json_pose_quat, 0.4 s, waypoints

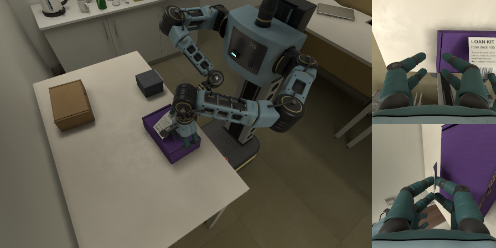R 511 29 951, 90 -2 -44, -44 1 -90, 0, tips 19 -5 131, 19 6 131, -19 7 130, -19 -4 131. L 564 162 974, -1 0 -100, 0 -100 0, 30, tips 18 23 131, 19 -23 131, -19 -23 131, -19 23 131. Base. Camera 810 479 1618, -37 -46 -80, -81 59 3
{"right": {"position": [0.511, 0.029, 0.951], "rotation": [0.369, -0.594, 0.607, -0.377], "gripper": 0.000, "thumb": [0.019, -0.005, 0.131], "index": [0.019, 0.006, 0.131], "middle": [-0.019, 0.007, 0.130], "ring": [-0.019, -0.004, 0.131]}, "left": {"position": [0.564, 0.162, 0.974], "rotation": [0.000, -1.000, 0.001, 0.005], "gripper": 0.030, "thumb": [0.018, 0.023, 0.131], "index": [0.019, -0.023, 0.131], "middle": [-0.019, -0.023, 0.131], "ring": [-0.019, 0.023, 0.131]}, "base": [0.000, 0.000, 0.000]}

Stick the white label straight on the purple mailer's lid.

{"right": {"position": [0.500, 0.026, 0.912], "rotation": [0.325, -0.616, 0.635, -0.335], "thumb": [0.019, 0.010, 0.123], "index": [0.019, -0.018, 0.116], "middle": [-0.019, -0.014, 0.118], "ring": [-0.019, 0.017, 0.118]}, "left": {"position": [0.565, 0.048, 0.941], "rotation": [0.001, -1.000, 0.005, 0.002]}}
